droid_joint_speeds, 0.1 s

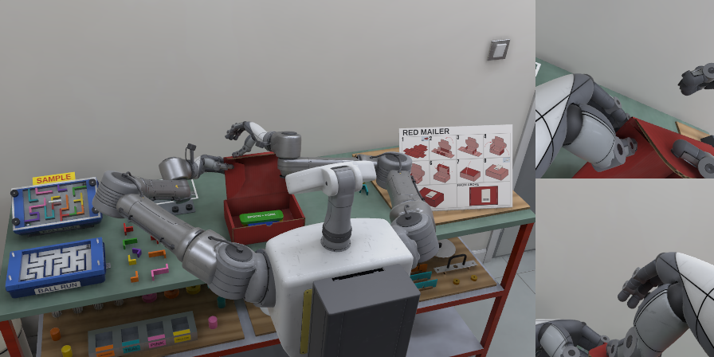R joints 74 38 -67 102 14 -48 107, 747 82 281, 38 62 -68, 87 1 50, 51, tips 13 16 134, 25 84 136, 7 83 135, -11 84 131. L joints 88 60 -108 94 50 13 138, 747 95 196, -10 -95 -28, -96 2 28, 1, tips 18 -43 132, 24 -60 134, 6 -61 134, -11 -61 131. Torso joints 690. Base. Camera -843 435 1274, 79 -24 -57, -28 -96 1

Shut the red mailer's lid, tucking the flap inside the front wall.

[-0.25, -0.14, 0.06, 0.04, -0.55, -0.23, 0.18, 0.45, 0.000, 0.000, 0.000, 0.000, 0.000, 0.000, 0.000, 0.000, 0.000, 0.000, 0.000, 0.000, 0.00, 0.00, 0.00, 0.00, 0.00, 0.00, 0.00, 1.00, -0.010, 0.121, 0.061, 0.011, -0.069, 0.036, 0.006, -0.027, 0.004, 0.001, -0.014, -0.001, 0.001, 0.000, 0.000, 0.00]
